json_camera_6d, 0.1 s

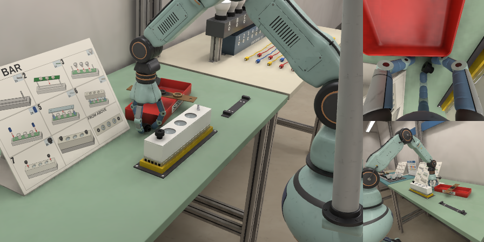R -114 13 1369, -5 89 46, 66 37 -65, 40, tips 0 -28 146, 24 14 146, -24 14 146. Base. Camera 647, 5 -89 -45
{"arm": {"position": [-0.114, 0.013, 1.369], "rotation": [0.751, -0.265, 0.605, 0.658, 0.374, -0.653], "gripper": 0.040, "thumb": [0.000, -0.028, 0.146], "index": [0.024, 0.014, 0.146], "middle": [-0.024, 0.014, 0.146]}, "base": [0.000, 0.000, 0.000]}

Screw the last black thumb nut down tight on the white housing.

{"arm": {"position": [-0.115, 0.012, 1.370], "rotation": [0.745, -0.268, 0.611, 0.665, 0.372, -0.648], "gripper": 0.023, "thumb": [0.000, -0.017, 0.146], "index": [0.014, 0.008, 0.146], "middle": [-0.014, 0.008, 0.146]}, "base": [0.000, 0.000, 0.000]}
